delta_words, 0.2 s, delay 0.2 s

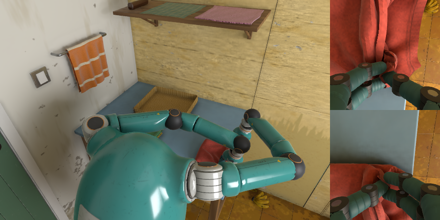R 332 890 827, -20 98 7, 87 21 -45, 0, tips 0 -5 142, 12 6 144, -12 2 144. L 271 895 713, -6 95 30, 88 19 -44, 0, tips 0 6 144, 12 -6 145, -12 -6 145. Base. Camera 1718, -2 60 80, 100 4 0

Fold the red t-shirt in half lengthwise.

R right 2 near 1t500523484i500480489m500483490 L right 4 down 1 near 2 tipaway 0t500489495i500509496m500508497 B500500500
